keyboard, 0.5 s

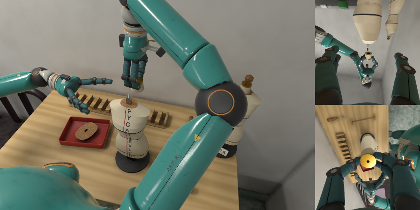R -41 394 504, 0 100 0, -34 0 -94, 27, tips 0 -23 145, 12 22 146, -12 21 146. L -182 496 547, 94 0 -35, 35 -2 94, 126, tips 0 75 146, 12 -74 147, -12 -74 146. Base. Camera 834, 3 70 71, 100 -5 0

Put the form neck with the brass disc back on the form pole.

R> a22 f15 w6 x14 L> x1
